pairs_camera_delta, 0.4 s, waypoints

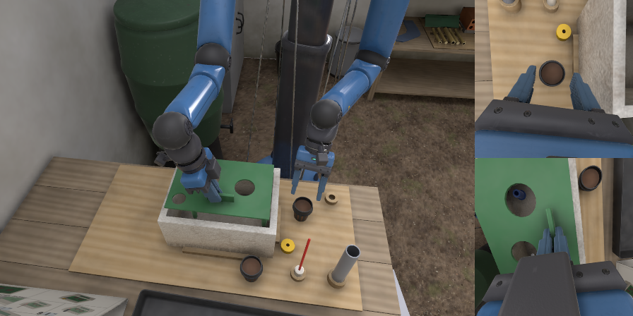R -55 91 772, 33 65 69, -14 75 -64, 7. L 193 94 875, -14 92 36, -95 -23 23, 59. Base. Camera 850, -2 -65 -76

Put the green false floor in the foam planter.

R: position x=+1 y=+26 z=+31 rotation rx=+0.0 ry=+0.0 rz=+0.0 grip=-7 | L: position x=+0 y=+1 z=+0 grip=+19 | base forward=+0 left=+0 turn_left=+0.0
